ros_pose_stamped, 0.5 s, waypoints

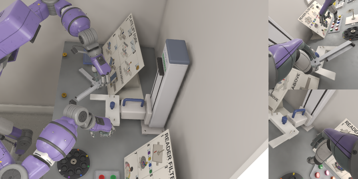R 538 -164 963, 0 0 -100, 97 26 0, 40, tips 15 19 124, 24 74 125, 6 74 125, -10 40 66. L 527 100 992, 2 -6 -100, -68 73 -6, 22, tips 14 -27 124, 22 -64 125, 6 -63 125, -10 -43 56. Base. Camera 503 -811 2026, 14 64 -76, 99 -5 14
right_pose: {position: {x: 0.5384, y: -0.1645, z: 0.9634}, orientation: {x: -0.608, y: -0.794, z: -0.001, w: 0.001}}
right_gripper: {position: 0.0401}
right_thumb: {thumb_x: 0.0149, thumb_y: 0.0191, thumb_z: 0.1243}
right_index: {index_x: 0.0236, index_y: 0.0742, index_z: 0.1254}
right_middle: {middle_x: 0.0060, middle_y: 0.0742, middle_z: 0.1252}
right_ring: {ring_x: -0.0100, ring_y: 0.0402, ring_z: 0.0660}
left_pose: {position: {x: 0.5274, y: 0.0996, z: 0.9915}, orientation: {x: 0.365, y: -0.930, z: 0.034, w: 0.003}}
left_gripper: {position: 0.0216}
left_thumb: {thumb_x: 0.0142, thumb_y: -0.0267, thumb_z: 0.1240}
left_index: {index_x: 0.0224, index_y: -0.0636, index_z: 0.1253}
left_middle: {middle_x: 0.0064, middle_y: -0.0631, middle_z: 0.1247}
left_ring: {ring_x: -0.0100, ring_y: -0.0429, ring_z: 0.0559}
base: {forward: 0.0000, left: 0.0000, turn_left: 0.000}

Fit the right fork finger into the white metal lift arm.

right_pose: {position: {x: 0.5388, y: -0.1645, z: 0.9632}, orientation: {x: -0.607, y: -0.795, z: 0.001, w: 0.001}}
right_gripper: {position: 0.0400}
right_thumb: {thumb_x: 0.0151, thumb_y: 0.0190, thumb_z: 0.1243}
right_index: {index_x: 0.0235, index_y: 0.0739, index_z: 0.1254}
right_middle: {middle_x: 0.0060, middle_y: 0.0743, middle_z: 0.1253}
right_ring: {ring_x: -0.0100, ring_y: 0.0399, ring_z: 0.0663}
left_pose: {position: {x: 0.5743, y: -0.0147, z: 0.9425}, orientation: {x: 0.061, y: -0.997, z: 0.037, w: 0.026}}
left_gripper: {position: 0.0070}
left_thumb: {thumb_x: 0.0179, thumb_y: -0.0638, thumb_z: 0.1080}
left_index: {index_x: 0.0205, index_y: -0.0451, index_z: 0.1182}
left_middle: {middle_x: 0.0052, middle_y: -0.0457, middle_z: 0.1166}
left_ring: {ring_x: -0.0100, ring_y: -0.0425, ring_z: 0.0561}
base: {forward: 0.0001, left: 0.0002, turn_left: 0.000}
